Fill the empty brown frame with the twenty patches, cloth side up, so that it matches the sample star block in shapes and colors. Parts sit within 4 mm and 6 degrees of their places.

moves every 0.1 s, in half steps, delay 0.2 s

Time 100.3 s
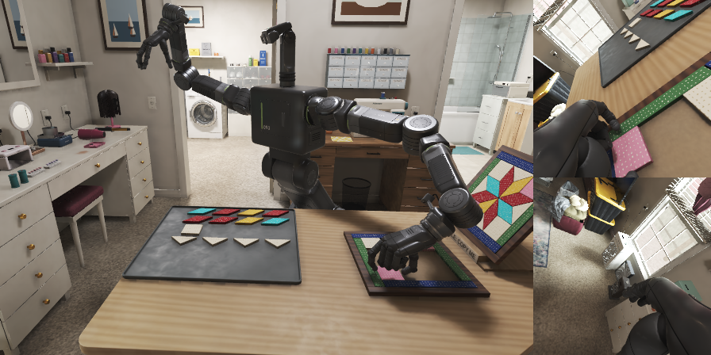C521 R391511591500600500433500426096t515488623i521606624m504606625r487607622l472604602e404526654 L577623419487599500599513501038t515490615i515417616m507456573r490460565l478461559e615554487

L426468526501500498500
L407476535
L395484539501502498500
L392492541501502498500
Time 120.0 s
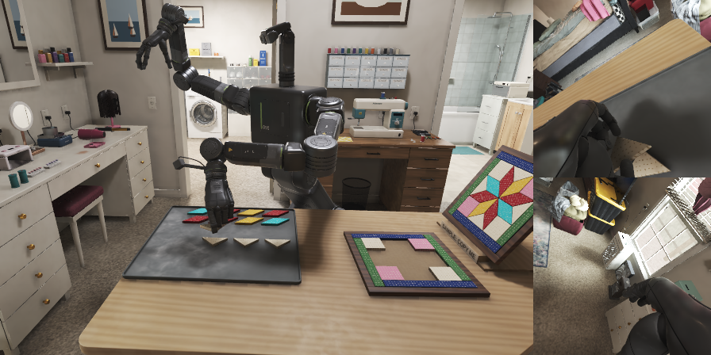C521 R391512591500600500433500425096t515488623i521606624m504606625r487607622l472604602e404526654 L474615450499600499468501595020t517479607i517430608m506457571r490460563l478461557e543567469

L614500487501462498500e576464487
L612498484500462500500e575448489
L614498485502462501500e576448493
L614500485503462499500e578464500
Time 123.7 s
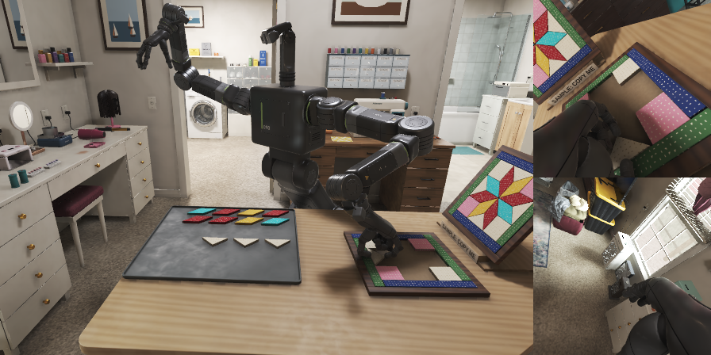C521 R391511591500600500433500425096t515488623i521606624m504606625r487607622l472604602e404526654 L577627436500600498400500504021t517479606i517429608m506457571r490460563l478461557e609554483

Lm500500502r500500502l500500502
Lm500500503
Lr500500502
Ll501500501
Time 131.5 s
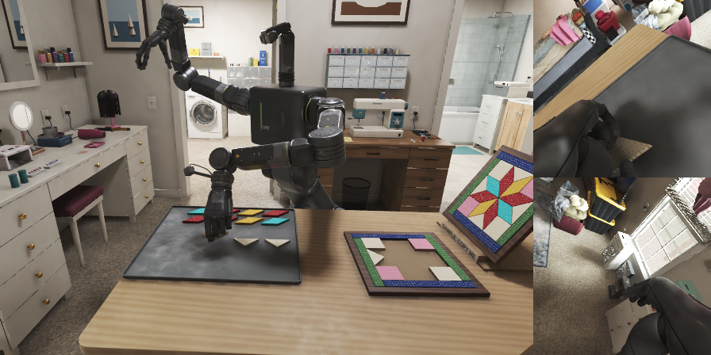C521 R391512591500600500433500425096t515488623i521606624m504606625r487607622l472604602e404526654 L466621453500600500506500600020t517479607i517430608m506457571r490459563l479461557e547557467

L603480466e604486496
L612488467e608490504
L614492468e614488512
L614498474
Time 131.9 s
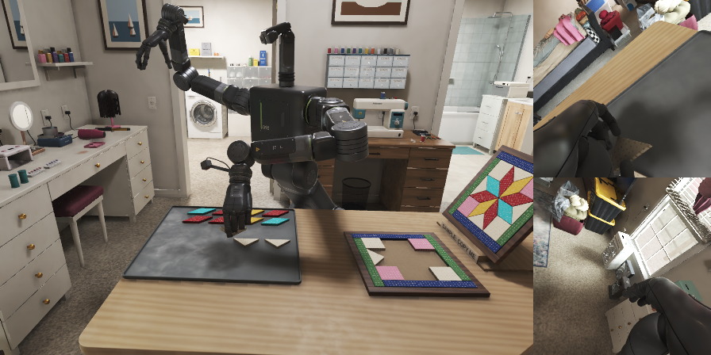C521 R391512591500600500433500425096t515488623i521606624m504606625r487607622l472604602e404526654 L484616446500600500505500600020t517479607i517430608m506457571r490459563l479461557e567554466

L614500478500498500500
L615500483
L614500487
L613498490
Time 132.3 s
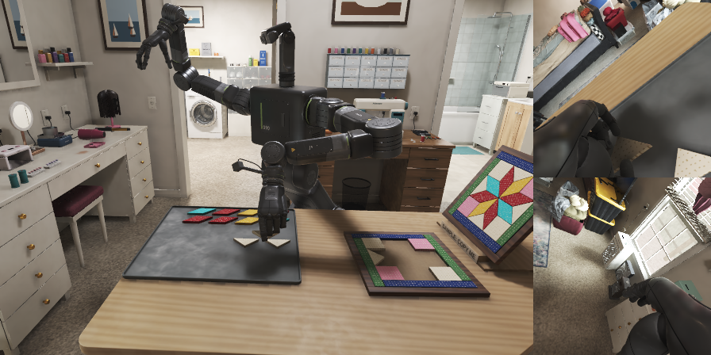C521 R391512591500600500433500425096t515488623i521606624m504606625r487607622l472604602e404526654 L511616441500600500505500600020t517479607i517430608m506457571r490459563l479461557e590553472

L613498495
L611498500
L610500504502498501500
L609500506
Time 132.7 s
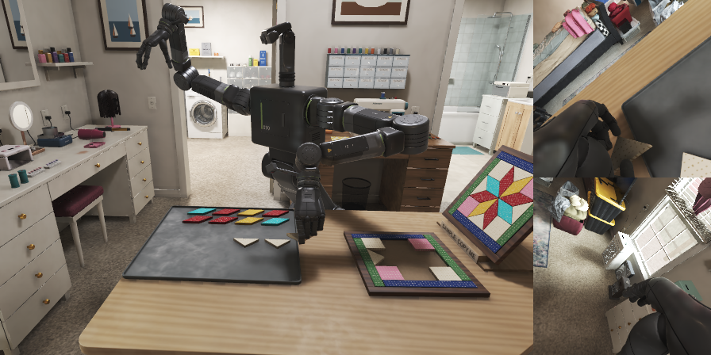C521 R391511591500600500433500425096t515488623i521606624m504606625r487607622l472604602e404526654 L534616440500600500505500600020t517479607i517430608m506457571r490459563l479461557e611552484

L608500510
L604498515e568492587
L605500520e562494594
L603498521e556494598
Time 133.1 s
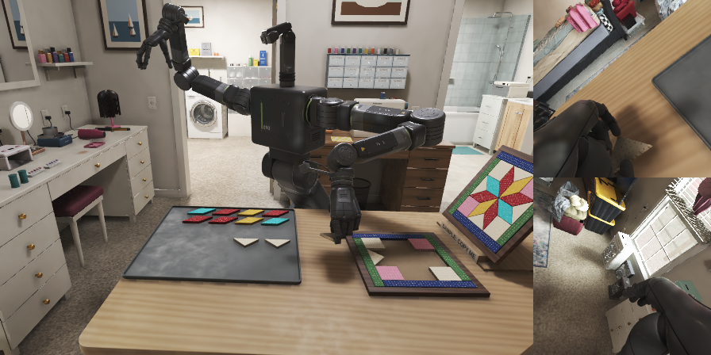C521 R391511591500600500433500425096t515488623i521606624m504606625r487607622l472604602e404526654 L554616441499600500504500600020t517479607i517430608m506457571r490459563l479461557e627549501

L599500524
L598502528
L595506531
L587512530
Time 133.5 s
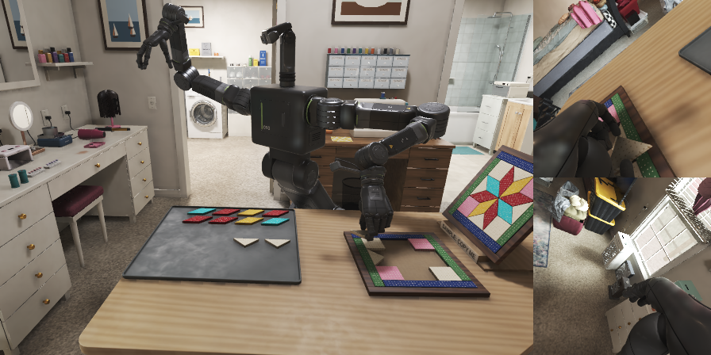C521 R391511591500600500433500426096t515488623i521606624m504606625r487607622l472604602e404526654 L577616447499600501504500600020t517479607i517430608m506457571r490459563l479461557e637547521

L575520529e515488570
L558528523500498500500
L539534517
L520528509
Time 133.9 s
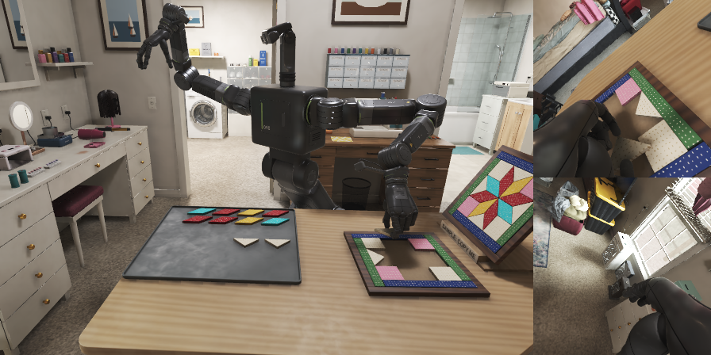C521 R391511591500600500433500425096t515488623i521606624m504606625r487607622l472604602e404526654 L594620453499600500503500600020t517479607i517430608m506457571r490459563l479461557e640544536

L506514502
hold
hold
L498498499
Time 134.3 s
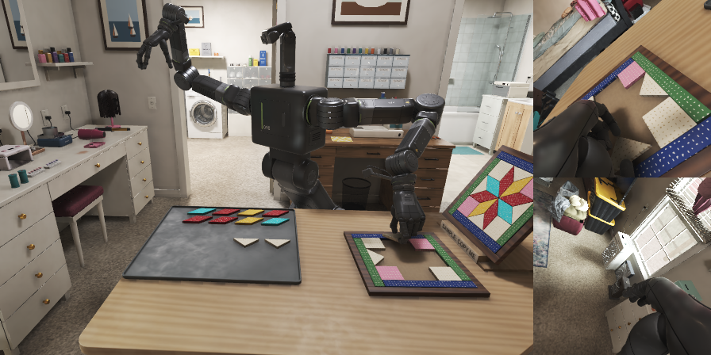C521 R391511591500600500433500426096t515488623i521606624m504606625r487607622l472604602e404526654 L596624454499600500503500600020t517479607i517430608m506457571r490459563l479461557e640545537

hold
hold
L496498499
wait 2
L497500497
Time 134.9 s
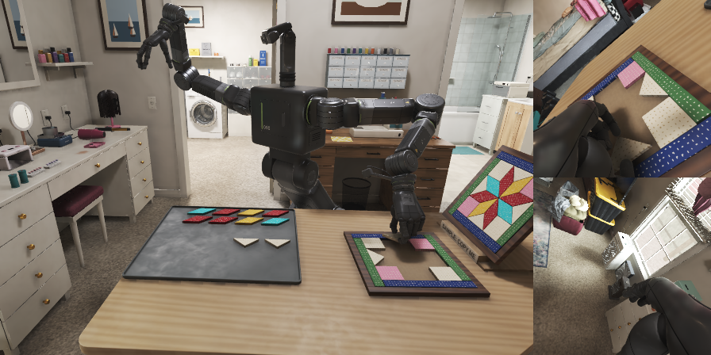C521 R391511591500600500433500425096t515488623i521606624m504606625r487607622l472604602e404526654 L596624454499600500503500600020t517479607i517430608m506457571r490459563l479461557e640545537

hold
L498500499500502500500
L498504499499504502500
L498508499499506504500
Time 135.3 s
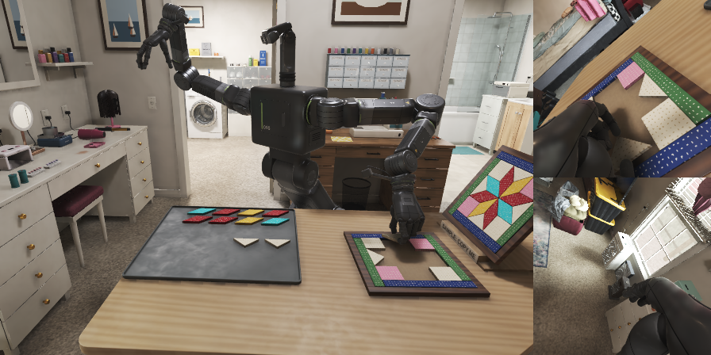C521 R391511591500600500433500426096t515488623i521606624m504606625r487607622l472604602e404526654 L596624454499600500504500600020t517479607i517430608m506457571r490459563l479461557e640545537

L498512499501506504500
L498512499
L498510499
L498508499
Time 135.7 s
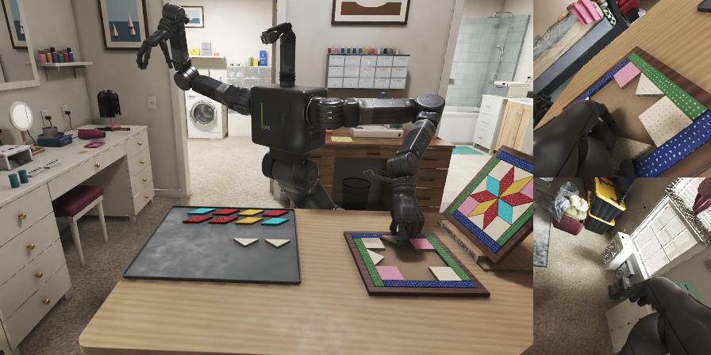C521 R391511591500600500433500426096t515488623i521606624m504606625r487607622l472604602e404526654 L596626454497600501507500600020t517479607i517430608m506457571r490459563l479461557e640544536

L500506500
L499502502500498500500
hold
L497500501
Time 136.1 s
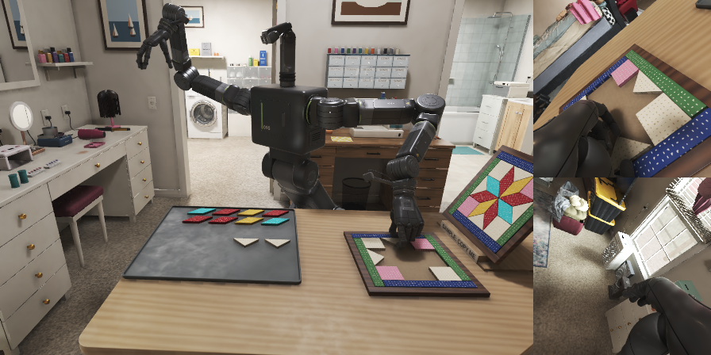C521 R391511591500600500433500426096t515488623i521606624m504606625r487607622l472604602e404526654 L596628455497600500507500600020t517479606i517430608m506457571r490459563l479461557e640545536

Li500501500
Lt500501500i500499500
Lt500502500
Lt500503500i500498500
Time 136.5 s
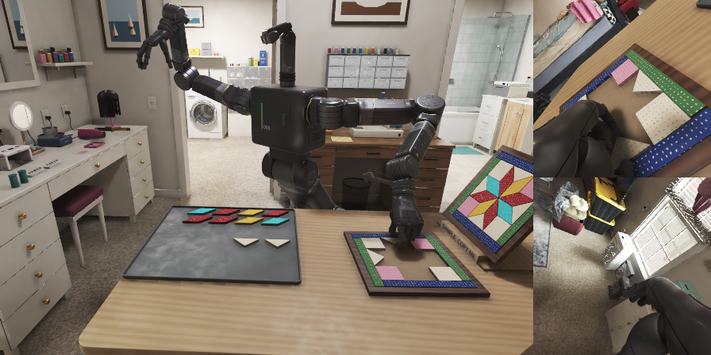C521 R391511591500600500433500426096t515488623i521606624m504606625r487607622l472604602e404526654 L596628455497600501506500600021t516479606i517430608m506457571r490459563l479461557e640545536

Li500498500
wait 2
Lt500501501
hold
Lt500502501
L500498500
L500492500
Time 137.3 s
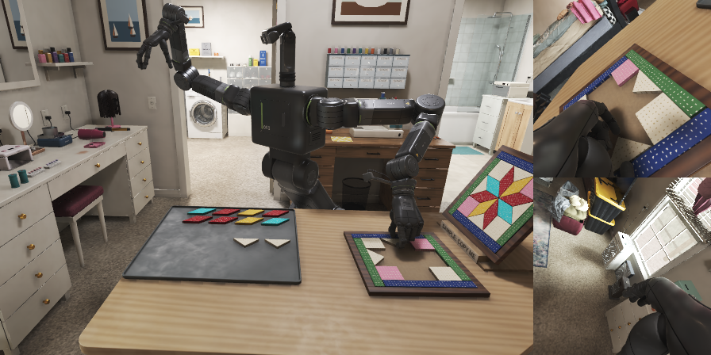C521 R391511591500600500433500426096t515488623i521606624m504606625r487607622l472604602e404526654 L596627455497600501506500600024t516481607i517427608m506457571r490459563l479461557e640545536

L496482499t498502501i499498500
L487468496t500500499i500497500m500500501r500500501l500500501
L473460491t500499499m500500502r500500502l500500502e501498498
L451458484t501498499m500500503
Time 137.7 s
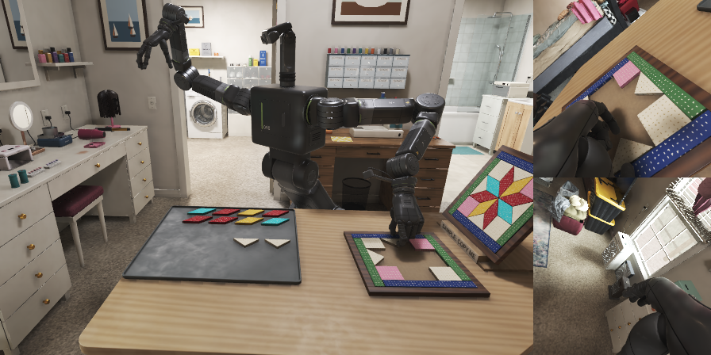C521 R392511591500600500433500426096t515488623i521606624m504606625r487607622l472604602e404526654 L594623455497600500506500600027t516483607i516425608m506457571r490459563l479461557e640544537

L425462478r500500502l500500502
L405474475501500498500
L390482475
L383492477499500497500
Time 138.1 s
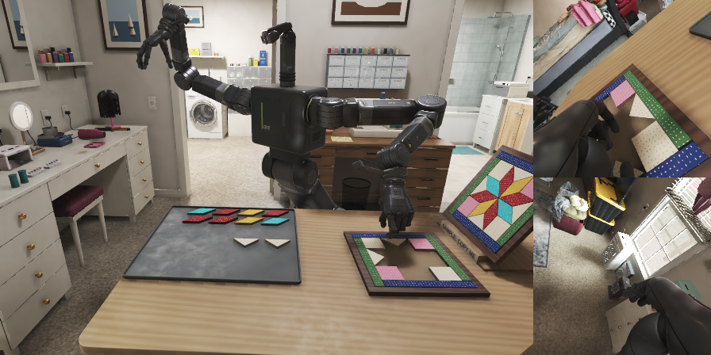C521 R391511591500600500433500426096t515488623i521606624m504606625r487607622l472604602e404526654 L581617451497600501506500600026t516481606i517424608m506457574r490459565l478461559e639546528

L382496482
L382498489
L380498495
L380498499
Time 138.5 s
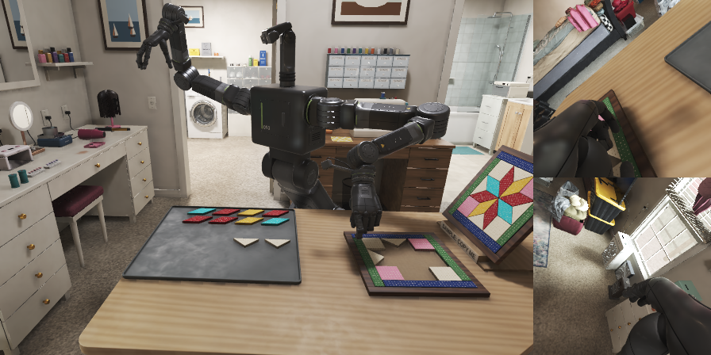C521 R391511591500600500433500426096t515488623i521606624m504606625r487607622l472604602e404526654 L555616447498600500506500600026t516481606i517424608m506457574r490459566l478461559e630549505

L379500503501500498500
L382504508
L384508515e397506416
L394516516e396506431
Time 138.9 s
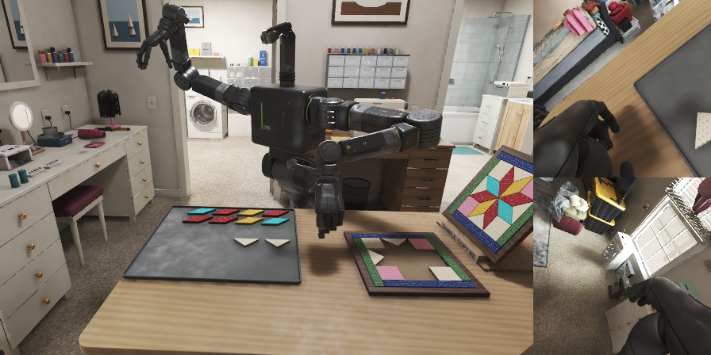C521 R391511591500600500433500426096t515488623i521606624m504606625r487607622l472604602e404526654 L530616449499600501506500600026t516481606i517424608m506457574r490459566l478461559e612552485

L409520515499500497500
L436530515
L461532510
L484522505
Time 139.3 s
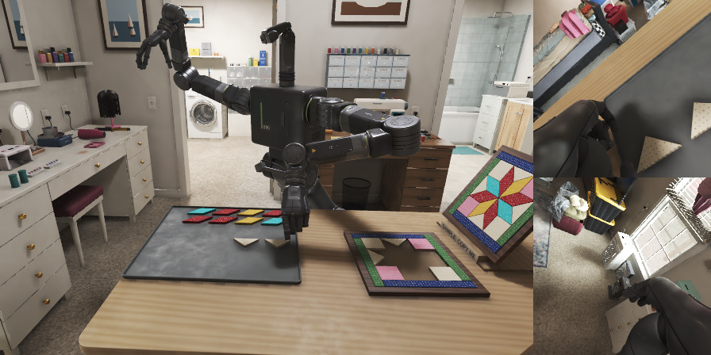C521 R391512591500600500433500426096t515488623i521606624m504606625r487607622l472604602e405526654 L514621451500600500506500600026t516481606i517424608m506457574r490459566l478461559e593553473

hold
hold
hold
hold
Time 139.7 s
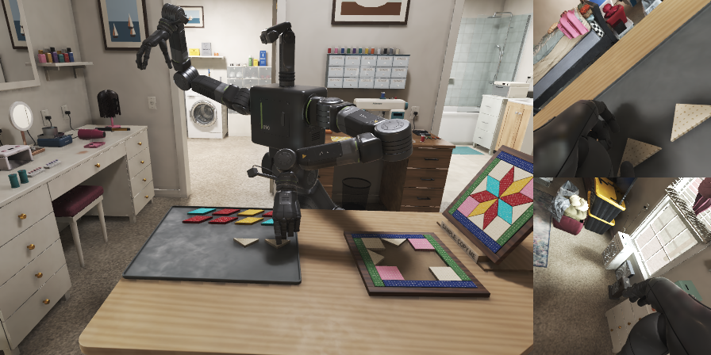C521 R391512591500600500433500426096t515488623i521606624m504606625r487607622l472604602e404526654 L512623452500600500506500600026t516481606i517424608m506457574r490459566l478461559e590555472

hold
L502498501
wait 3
L494510500
L489520501
L491524501500498500500
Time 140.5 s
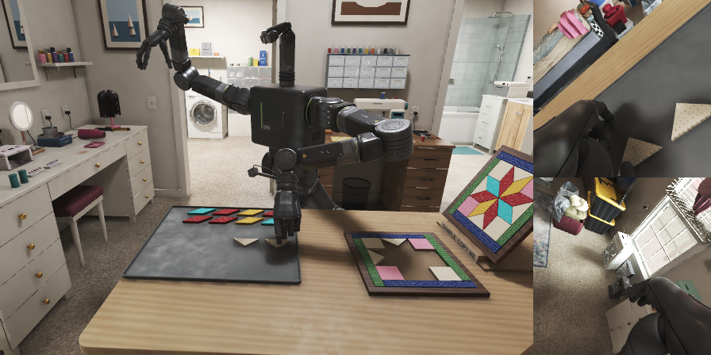C521 R391511591500600500433500425096t515488623i521606624m504606625r487607622l472604602e405526654 L511624452500600500506500600026t516481606i517424608m506457574r490459566l478461559e590555472

L496518499
L501514498
L500510500
hold
